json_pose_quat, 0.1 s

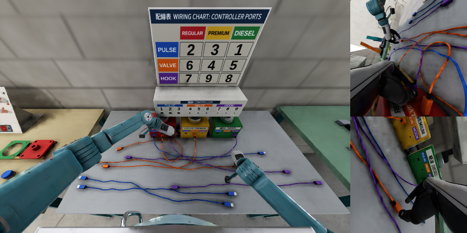R 371 -338 36, 0 -42 -91, 100 0 0, 10, tips 16 29 124, 16 66 125, 6 44 74. L 544 31 64, 39 -12 -91, 29 96 0, 2, tips 19 -37 124, 15 -62 126, 7 -45 62. Base. Head 0 46. Camera 119 0 663, 69 0 -72, 0 -100 0
{"right": {"position": [0.371, -0.338, 0.036], "rotation": [0.153, 0.692, 0.689, -0.152], "gripper": 0.010, "thumb": [0.016, 0.029, 0.124], "index": [0.016, 0.066, 0.125], "middle": [0.006, 0.044, 0.074]}, "left": {"position": [0.544, 0.031, 0.064], "rotation": [0.209, 0.146, 0.967, -0.032], "gripper": 0.002, "thumb": [0.019, -0.037, 0.124], "index": [0.015, -0.062, 0.126], "middle": [0.007, -0.045, 0.062]}, "base": [0.000, 0.000, 0.000], "head": [0.000, 0.803]}

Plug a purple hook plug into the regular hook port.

{"right": {"position": [0.371, -0.338, 0.018], "rotation": [0.153, 0.692, 0.690, -0.151], "gripper": 0.004, "thumb": [0.015, 0.034, 0.123], "index": [0.015, 0.062, 0.124]}, "left": {"position": [0.542, 0.033, 0.063], "rotation": [0.208, 0.145, 0.967, -0.031], "gripper": 0.004, "thumb": [0.020, -0.035, 0.124], "index": [0.016, -0.063, 0.126]}}
